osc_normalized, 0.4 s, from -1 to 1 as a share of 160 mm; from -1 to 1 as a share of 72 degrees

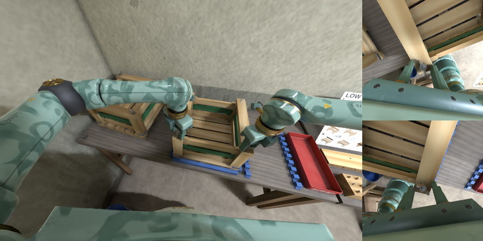R 355 -244 1013, 0 0 -100, 33 -95 0, 44. L 402 32 1013, 0 0 -100, -73 -68 0, 44. Base. Camera 122 4 1435, 64 3 -77, 5 -100 0

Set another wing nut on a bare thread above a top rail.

[0.007, -0.013, 0.127, 0.000, 0.000, -0.021, 0.20, 0.002, 0.019, 0.138, 0.000, 0.000, 0.028, 0.20, 0.000, 0.000, 0.000]
